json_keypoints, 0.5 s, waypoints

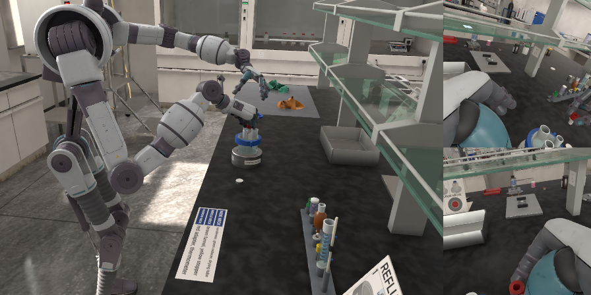R 658 -67 1017, 34 51 -79, 83 -56 0, 7, tips 21 36 153, 24 72 155, 9 55 79. L 701 209 1085, -40 -65 -65, -85 53 -1, 119, tips 21 14 152, 30 -130 154, 6 -130 154. Base. Camera 364 -1474 1512, 11 92 -39, 99 -11 3
{"right": {"points": [616.5, -128.1, 1111.6, 646.5, -59.4, 1016.9, 668.7, -74.6, 1016.8], "thumb": [21.1, 36.3, 152.9], "index": [24.1, 71.8, 155.0], "middle": [8.9, 55.4, 78.5]}, "left": {"points": [748.3, 286.3, 1163.2, 641.7, 245.6, 1084.3, 759.5, 171.9, 1085.5], "thumb": [21.1, 13.7, 151.9], "index": [29.5, -129.7, 153.5], "middle": [5.7, -130.3, 154.3]}, "base": [0.0, 0.0, 0.000]}

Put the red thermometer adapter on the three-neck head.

{"right": {"points": [620.4, -64.9, 1112.8, 644.5, 6.5, 1018.9, 662.3, -2.6, 1018.7], "thumb": [22.4, 46.9, 150.3], "index": [26.1, 60.9, 151.1], "middle": [8.8, 55.4, 78.5]}, "left": {"points": [747.9, 286.6, 1162.4, 641.8, 245.9, 1083.4, 758.7, 172.4, 1084.8], "thumb": [21.2, 13.7, 152.0], "index": [29.7, -130.3, 153.0], "middle": [5.7, -130.4, 154.3]}}
